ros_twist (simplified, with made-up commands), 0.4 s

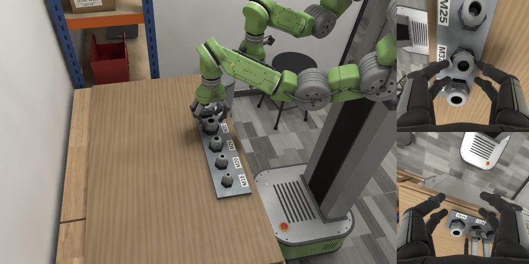R 349 -101 133, 0 0 -100, -39 92 0, 65, tips 18 -40 147, 18 40 147, -18 40 147, -18 -40 147. L 513 9 65, 0 0 -100, 99 15 0, 50, tips 18 33 147, 18 -33 147, -18 -32 146, -18 32 146. Base. Camera 709 789 832, -14 -68 -72, -98 19 1

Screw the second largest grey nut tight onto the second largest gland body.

right_twist: {linear: {x: 0.000, y: 0.000, z: 0.000}, angular: {x: 0.00, y: 0.00, z: 0.00}}
right_gripper: {position: 0.065}
right_thumb: {thumb_x: 0.000, thumb_y: 0.000, thumb_z: 0.000}
right_index: {index_x: 0.000, index_y: 0.000, index_z: 0.000}
right_middle: {middle_x: 0.000, middle_y: 0.000, middle_z: 0.000}
right_ring: {ring_x: 0.000, ring_y: 0.000, ring_z: 0.000}
left_twist: {linear: {x: 0.028, y: 0.023, z: 0.000}, angular: {x: -0.01, y: -0.01, z: 2.07}}
left_gripper: {position: 0.050}
left_thumb: {thumb_x: 0.000, thumb_y: 0.000, thumb_z: 0.000}
left_index: {index_x: 0.000, index_y: 0.000, index_z: 0.000}
left_middle: {middle_x: 0.000, middle_y: 0.000, middle_z: 0.000}
left_ring: {ring_x: 0.000, ring_y: 0.003, ring_z: 0.001}
cmd_vel: {linear: {x: 0.000, y: 0.000}, angular: {z: 0.000}}
